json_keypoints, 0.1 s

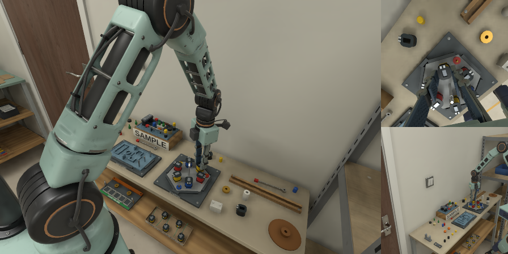R 471 109 912, 0 -1 -100, -17 -99 1, 29. Base. Camera 58 -297 1467, 54 63 -56, 78 -62 6
{"arm": {"points": [471.3, 110.2, 1031.9, 475.7, 133.6, 911.8, 467.2, 85.4, 912.0]}, "base": [0.0, 0.0, 0.000]}

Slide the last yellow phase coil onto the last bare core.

{"arm": {"points": [471.3, 110.2, 1027.9, 475.2, 130.7, 907.8, 467.8, 88.3, 908.0]}}
